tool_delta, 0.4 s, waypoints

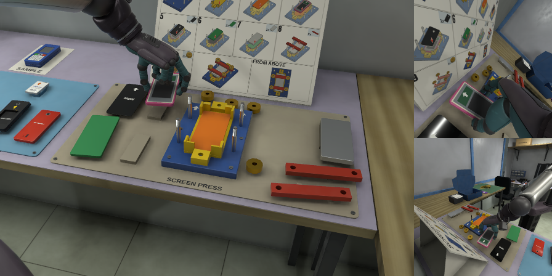R -92 450 751, 2 100 0, 100 -2 -7, 57, tips 15 11 124, 24 83 125, 6 83 125, -10 42 56, -22 42 51. Camera 503, 1 62 78, 100 -2 0

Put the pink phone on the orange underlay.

R473533450500500502486t501515498i500493500m500491499r500500500l500500500
